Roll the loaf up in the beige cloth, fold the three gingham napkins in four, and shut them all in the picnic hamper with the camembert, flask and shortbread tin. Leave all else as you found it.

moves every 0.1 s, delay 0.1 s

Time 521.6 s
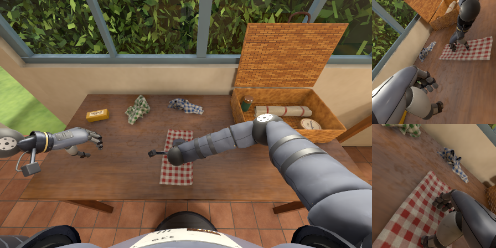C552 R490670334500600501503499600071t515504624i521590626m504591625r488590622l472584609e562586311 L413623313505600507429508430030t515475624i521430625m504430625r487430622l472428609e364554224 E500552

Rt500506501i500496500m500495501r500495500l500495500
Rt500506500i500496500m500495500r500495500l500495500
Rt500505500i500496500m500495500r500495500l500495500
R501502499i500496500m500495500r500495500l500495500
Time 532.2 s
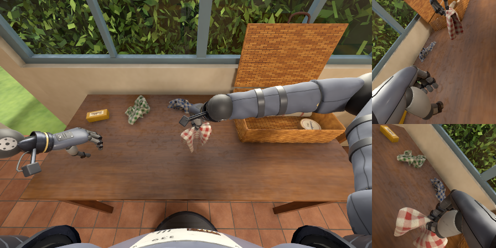C552 R511618340500600500458500591002t515533626i520549625m504550625r488548622l473549609e599550308 L413623313505600507429508430030t515475624i521430625m504430625r487430622l472428609e364554224 E500552

hold
hold
hold
hold
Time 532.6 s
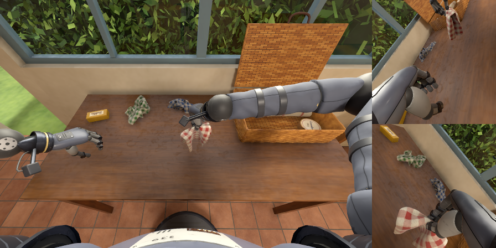C552 R511618340500600500458500591002t515533626i520549625m504550625r488548622l473549609e599550308 L413623313505600507429508430030t515475624i521430625m504430625r487430622l472428609e364554224 E500552

hold
hold
hold
hold
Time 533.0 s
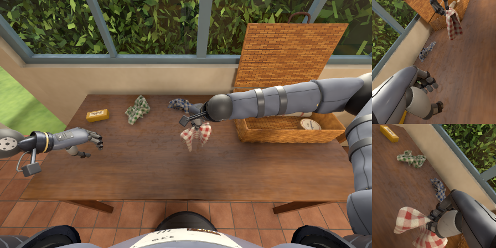C552 R511618340500600500458500591002t515533626i520549625m504550625r488548622l473549609e599550308 L413623313505600507429508430030t515475624i521430625m504430625r487430622l472428609e364554224 E500552

hold
hold
hold
hold
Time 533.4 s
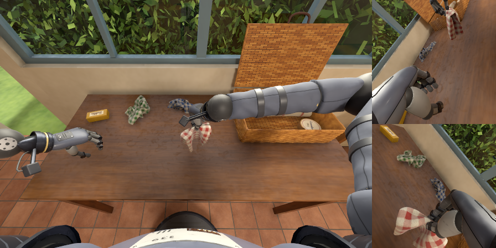C552 R510618340500600500458500591002t515533626i520549625m504550625r488548622l473549609e599550308 L413623313505600507429508430030t515475624i521430625m504430625r487430622l472428609e364554224 E500552

hold
hold
hold
hold
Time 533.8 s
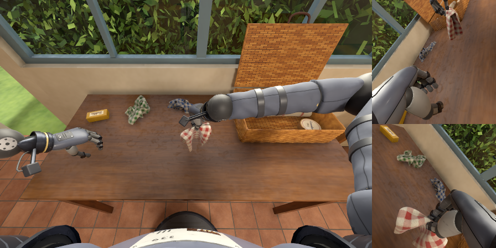C552 R510618340500600500458500591002t515533626i520549625m504550625r488548622l473549609e599550308 L413623313505600507429508430030t515475624i521430625m504430625r487430622l472428609e364554224 E500552

hold
hold
hold
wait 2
R503499501500499500500
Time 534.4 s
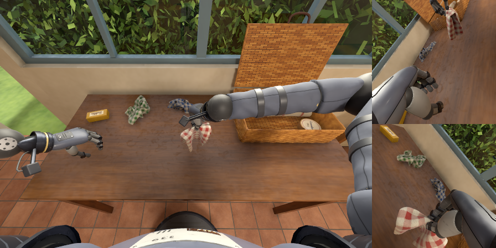C552 R510618340500600500458500591002t515533626i520549625m504550625r488548622l473549609e599550308 L413623313505600507429508430030t515475624i521430625m504430625r487430622l472428609e364554224 E500552

R508497503500497499500
R518493507500494498500
R528490511500490497500
R535488513499488496500
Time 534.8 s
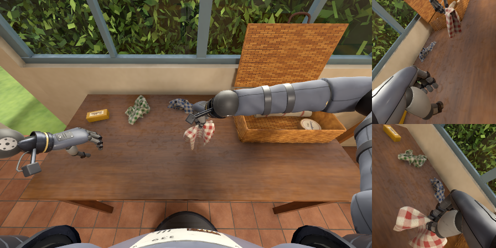C552 R514617342502600500454501589002t515533626i520549625m504550625r488548622l473549609e603548305 L413623313506600506429508430030t515475624i521430625m504430625r487430622l472428609e364554224 E500552

R538487514499487496500e524483479
R538486515499486496500
R538486515500486496500
R538486515500486496500
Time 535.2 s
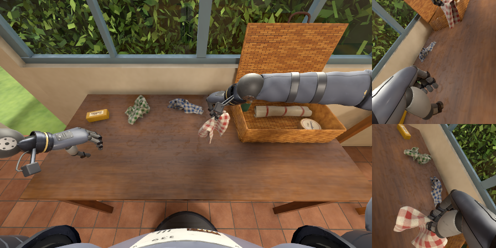C552 R532611349508600500436505577002t515533626i520549625m504550625r488548622l473549609e613542297 L413623313505600506429508430030t515475624i521430625m504430625r487430622l472428609e363554224 E500552

R539486515499486495500
R539486515499486495500
R538487514499486495500
R538487514500486495500
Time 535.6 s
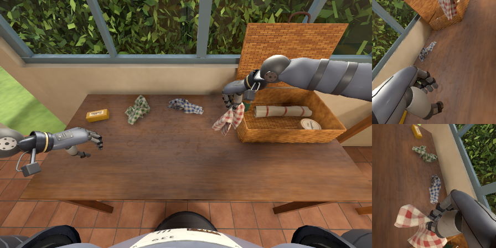C552 R549605355515599502423510562001t515533626i520549625m504550625r488548622l473549609e620540289 L413623313505600507429508430030t515475624i521430625m504430625r487430622l472428609e363554224 E500552

R538487514500486495500
R539489514500486495500e503499496
R540491513500487496500e503499496
R541495512500489496500
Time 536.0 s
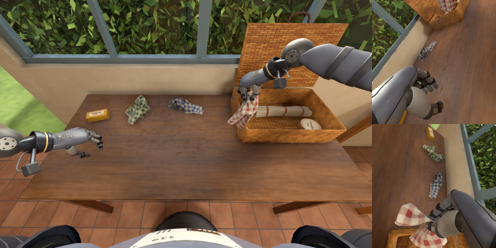C552 R566600361521598505412516545001t515533626i520549625m504550625r488548622l473549609e623541286 L413623313505600507429508430030t515475624i521430625m504430625r487430622l472428609e364554224 E500552

R542500510501490496500
R542503509502491496500
R543503508502491496500
R542503508502491496500
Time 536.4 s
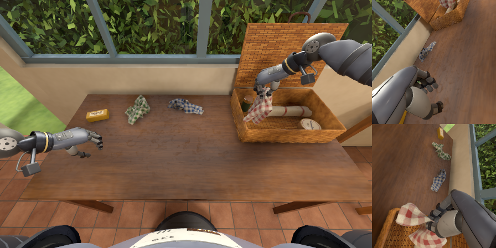C552 R584600366524596510408520533001t515533626i520549625m504550625r488548622l473549609e625543283 L413623313505600507429508430030t515475624i521430625m504430625r487430622l472428609e364554224 E500552

R542503508502491496500e501502499
R542504508502492496500e500501500
R543503509502492496500e498502503
R543504508502491496500e497503506
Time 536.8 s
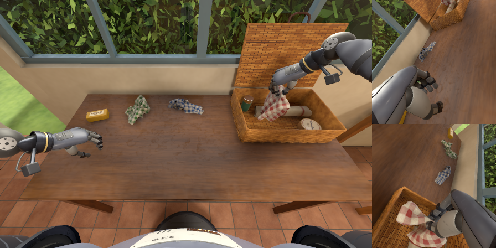C552 R602601370528595516405524521001t515533626i520549625m504550625r488548622l473549609e626544283 L413623313505600507429508430030t515475624i521430625m504430625r487430622l472428609e364554224 E500552

R542503508502491496500
R542503509502491496500
R541505508502492496500
R536508507502493496500
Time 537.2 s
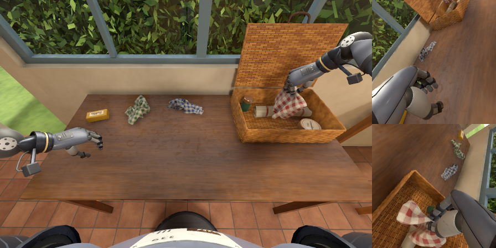C552 R621602374530593523405528509001t515533626i520549625m504550625r488548622l473549609e624546286 L413623313505600507429508430030t515475624i521430625m504430625r487430622l472428609e363554224 E500552

R530512505502494496500
R521517502502496497500
R514522501502498497500
R510525500502498497500
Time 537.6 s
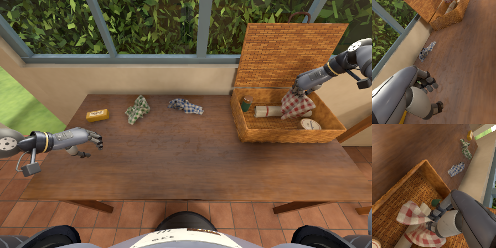C552 R632609376532591528405532503001t516533626i520549625m504550625r488548622l473549609e620550290 L413623313505600507429508430030t515475624i521430625m504430625r487430622l472428609e364554224 E500552

R509526500501498497500
R509526499501499497500
R509525500502499497500e499509501
R510525499502498497500e498508502
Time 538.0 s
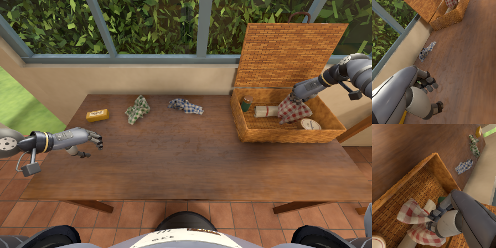C552 R637620376535589530407536502001t516533626i520549625m504550625r488548622l473549609e620555291 L413623313505600507429508430030t515475624i521430625m504430625r487430622l472428609e364554224 E500552

R509525499502498497500
R509524500502499497500
R508521500501499498500
R505514500501499499500
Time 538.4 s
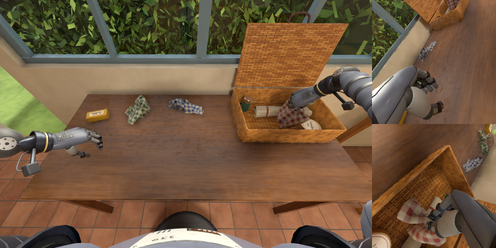C552 R641630376538586533408540501001t516533626i520549625m504550625r488548622l473549609e618560292 L413623313505600507429508430030t515475624i521430625m504430625r487430622l472428609e363554224 E500552

R502507500
hold
hold
hold
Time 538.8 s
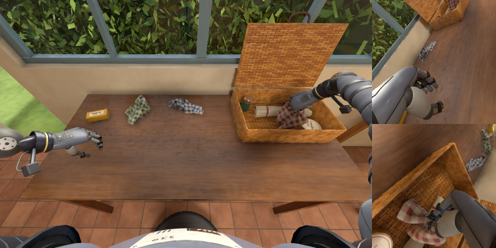C552 R642633376538586534408540500001t516533626i520549625m504550625r488548622l473549609e617562293 L413623313505600507429508430030t515475624i521430625m504430625r487430622l472428609e364554224 E500552

hold
hold
hold
hold
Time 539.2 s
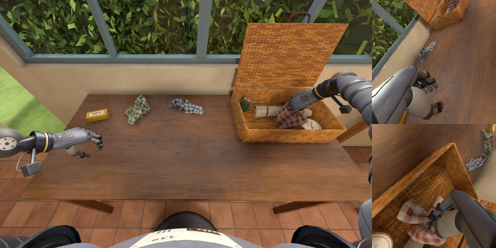C552 R642633376538586534409540500001t516533626i520549625m504550625r488548622l473549609e617562293 L413623313505600506429508430030t515475624i521430625m504430625r487430622l472428609e363554224 E500552

hold
hold
hold
hold
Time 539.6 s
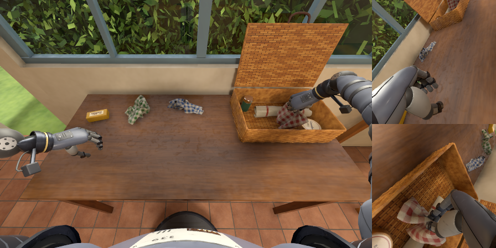C552 R642633376538586534409540500001t516533626i520549625m504550625r488548622l473549609e617562293 L413623313505600507429508430030t515475624i521430625m504430625r487430622l472428609e364554224 E500552

R500501500
R499503500
R496506500
R493510500499500500500
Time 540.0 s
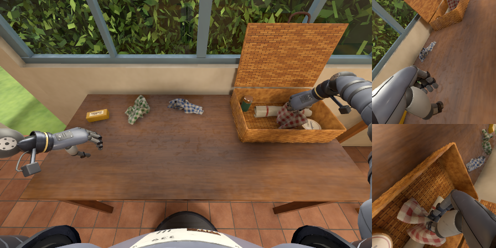C552 R641634376538586534409540501001t516533626i520549625m504550625r488548622l473549609e617563293 L413623313505600507429508430030t515475624i521430625m504430625r487430622l472428609e364554224 E500552

R492513500
R490514500499501499500
R489513500498501499500
R488513500
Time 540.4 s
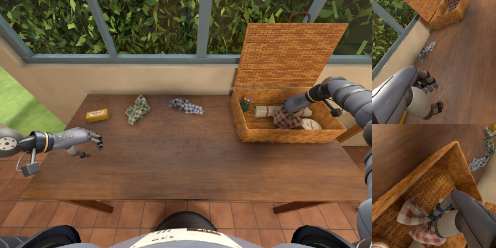C552 R638639376539586532409541501001t516533626i520549625m504550625r488548622l473549609e616565293 L413623313505600506429508430030t515475624i521430625m504430625r487430622l472428609e364554224 E500552

R486514500498501500500
R486514500498501499500
R486514501498501499500
R485514501498501499500
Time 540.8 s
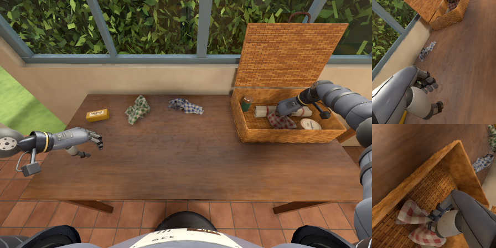C552 R632645376540587529409542501001t516533626i520549625m504550625r488548622l473549609e615567294 L413623313505600507429508430030t515475624i521430625m504430625r487430622l472428609e364554224 E500552

R485513500498501499500
R486513500498501499500
R486513500498501499500
R485513500498501499500e493502507
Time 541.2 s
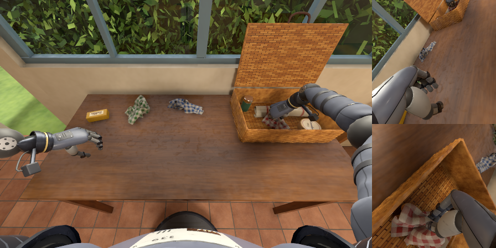C552 R626651376542587526410543501001t516533626i520549625m504550625r488548622l473549609e613569296 L413623313505600507429508430030t515475624i521430625m504430625r487430622l472428609e364554224 E500552

R485513500498501499500
R485513501498501499500
R485513501
R486513500498500499500
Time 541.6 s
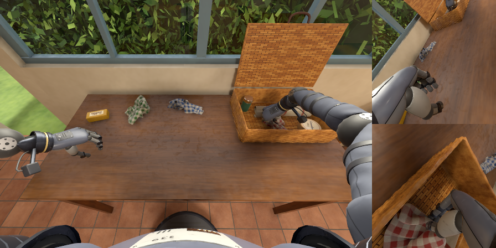C552 R619657376544587523411545501001t516533626i520549625m504550625r488548622l473549609e609571298 L413623313505600507429508430030t515475624i521430625m504430625r487430622l472428609e364554224 E500552

R485512500498501499500
R485510500
R486509501499501499500
R486509500498501499500
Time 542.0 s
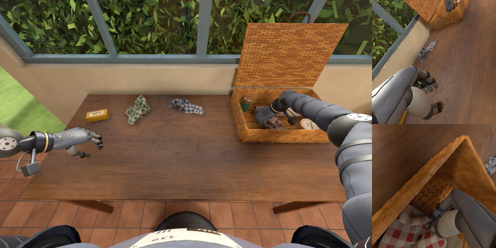C552 R613662376545587520411546501001t516533626i520549625m504550625r488548622l473549609e606573300 L413623313505600506429508430030t515475624i521430625m504430625r487430622l472428609e364554224 E500552

R487508500
R488507500499500499500
R492504500
R496502500499500500500
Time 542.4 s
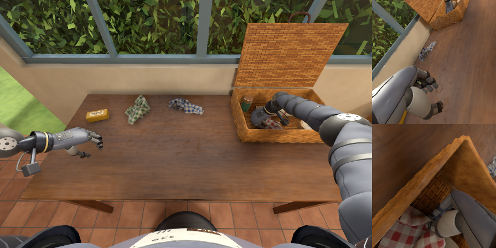C552 R608665376546587518412547500001t516533626i520549625m504550625r488548622l473549609e603575301 L413623313505600506429508430030t515475624i521430625m504430625r487430622l472428609e364554224 E500552

hold
R499500500
hold
hold
hold
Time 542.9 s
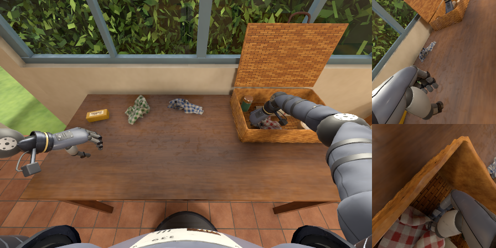C552 R607666376546587517412547500001t516533626i520549625m504550625r488548622l473549609e602576302 L413623313505600507429508430030t515475624i521430625m504430625r487430622l472428609e364554224 E500552

hold
R501498500 L501500500t500509500i500492500m500492500r500492500l500492500
R502496500 L503499501500499499500t500510500i500490500m500490500r500490500
R503490500501500501500 L506498502499499498500i500492500l500493500
R505484500502499502500 L509497504498498497500l500496500
